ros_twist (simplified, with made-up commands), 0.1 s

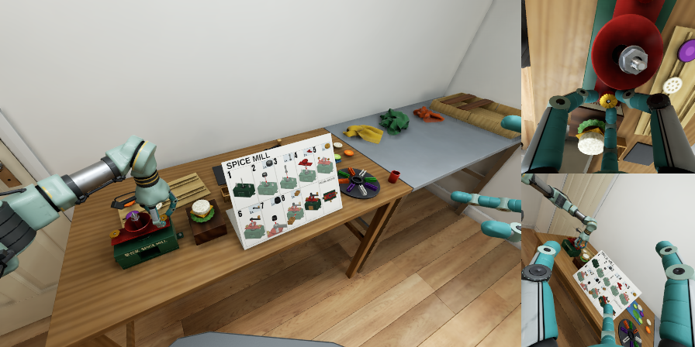R 361 -291 462, 44 90 -7, 90 -43 9, 142, tips 0 -82 147, 71 41 147, -71 41 147. L 538 349 120, -2 3 -100, 23 97 2, 28, tips 0 21 145, 17 -15 146, -21 -6 146. Base. Camera 111 6 667, 77 6 -63, 7 -100 0

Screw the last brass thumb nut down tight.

right_twist: {linear: {x: 0.000, y: 0.000, z: 0.000}, angular: {x: 0.00, y: 0.00, z: 0.00}}
right_gripper: {position: 0.142}
right_thumb: {thumb_x: 0.000, thumb_y: 0.000, thumb_z: 0.000}
right_index: {index_x: 0.000, index_y: 0.000, index_z: 0.000}
right_middle: {middle_x: 0.000, middle_y: 0.000, middle_z: 0.000}
left_twist: {linear: {x: -0.001, y: 0.001, z: 0.070}, angular: {x: 0.00, y: 0.00, z: 0.00}}
left_gripper: {position: 0.036}
left_thumb: {thumb_x: 0.000, thumb_y: 0.081, thumb_z: 0.010}
left_index: {index_x: 0.066, index_y: -0.015, index_z: 0.016}
left_middle: {middle_x: -0.070, middle_y: -0.060, middle_z: 0.010}
cmd_vel: {linear: {x: 0.000, y: 0.000}, angular: {z: 0.00}}
